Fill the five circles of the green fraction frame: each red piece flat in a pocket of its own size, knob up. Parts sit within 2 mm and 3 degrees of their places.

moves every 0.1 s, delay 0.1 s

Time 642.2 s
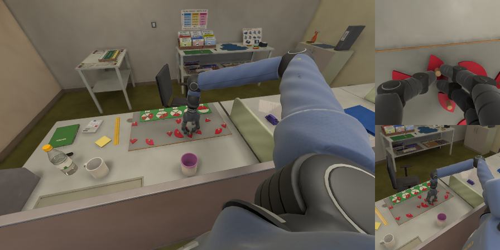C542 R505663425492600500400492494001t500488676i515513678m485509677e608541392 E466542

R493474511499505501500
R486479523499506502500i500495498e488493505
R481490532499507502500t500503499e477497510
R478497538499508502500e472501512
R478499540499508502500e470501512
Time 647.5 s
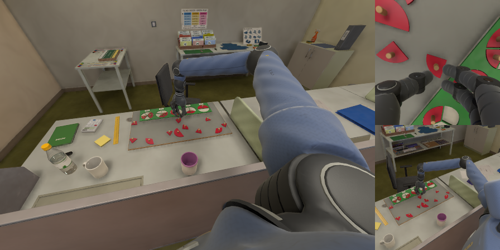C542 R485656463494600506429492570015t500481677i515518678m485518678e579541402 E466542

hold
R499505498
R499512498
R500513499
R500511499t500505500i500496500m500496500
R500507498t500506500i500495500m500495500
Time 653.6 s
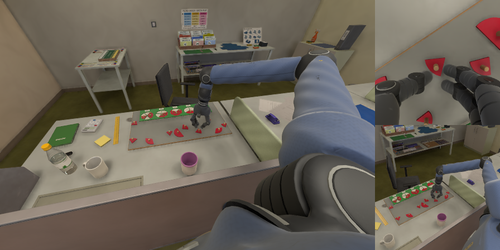C542 R522657433493600503409493541016t500480677i515519678m485518678e621541384 E466542

hold
R500506499
R500512499
R500513499
R500510498501501501500t500504500i500495500m500496500
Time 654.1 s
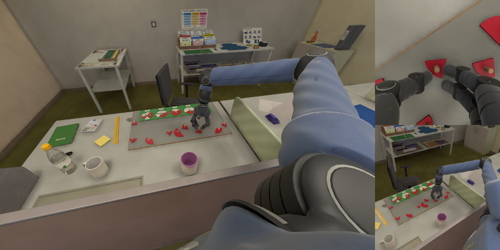C542 R522661433493600503409493541016t500480677i515519678m485518678e620543385 E466542

R500507498t500505500i500494500m500495500
R500503499500500500500t500505500i500494500
R499500499t500505500i500494500m500495500
Rt500505500i500494500m500495500
Rt500499500i500499499m500495500
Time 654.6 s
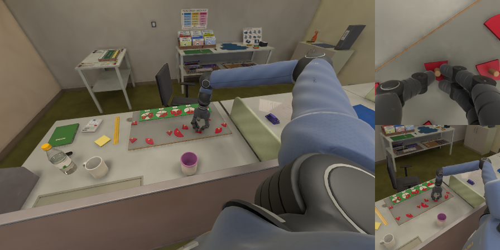C542 R522664433493600503409492541003t500486677i515512679m485510678e620544385 E466542

R500498499t500502500i500497499m500499500
R500493499t500505498i500495498m500499499
R499487499
R494478503501497500500t500505498i500494498m500498499e498491501
R488474508501493499500
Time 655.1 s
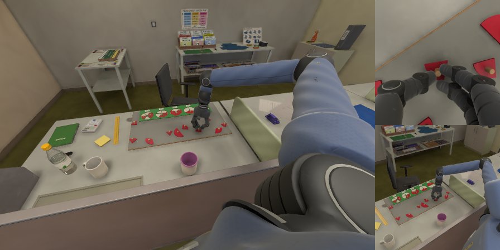C542 R521658433492600503409492540001t500487677i515512679m485508677e620541385 E466542

R476480517500491499500
R465490526500490499500
R460496531501489499500e454494523
R458498532502489499500e451494522
R459498532502490499500e450496520
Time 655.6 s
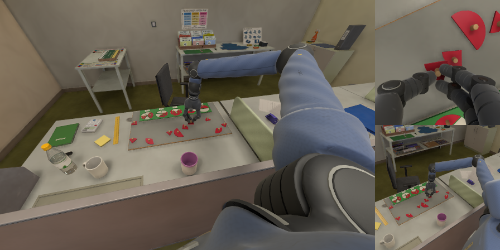C542 R503654448494600503402493521000t500487677i515512679m485507677e600537395 E466542

R458498532501490500500e449498518
R459498531501490500500e450498515
R458498532502489500500
R457497533503489500500
R458497532502490500500
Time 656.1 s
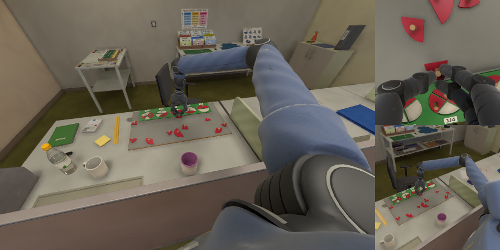C542 R480653467494600503400494501000t500487677i515512679m485507677e570536403 E466542

R459498532502490500500e441502507
R459498532503489500500
R459497531503489499500
R461499529502490499500
R469502523502491500500
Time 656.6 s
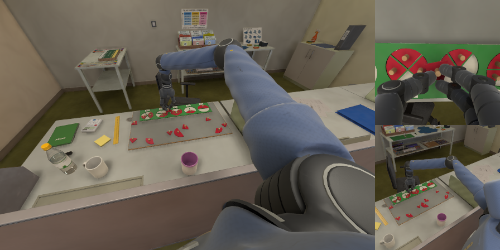C542 R458653485494600503402495480000t500487677i515512679m485507677e536537405 E466542

R480505515502492500500
R491508507502495500500
R498509502
R500505499
hold
